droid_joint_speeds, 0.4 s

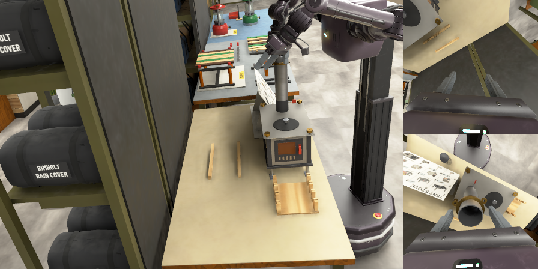R joints 137 5 -110 100 -65 43 -8, 403 47 478, 0 0 -100, -26 97 0, 84. L joints 142 72 -118 104 -66 11 -103, 574 329 565, 63 -23 -74, 64 69 33, 70. Torso joints 842. Base. Camera 980 1650 1061, -9 -87 -48, -97 18 -14

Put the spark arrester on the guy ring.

[0.29, 0.06, 0.08, -0.06, -0.17, 0.33, -0.01, 0.24, 0.00, 0.00, 0.00, 0.00, 0.01, 0.00, 0.00, 0.36, 0.002, 0.000, 0.000, 0.000]
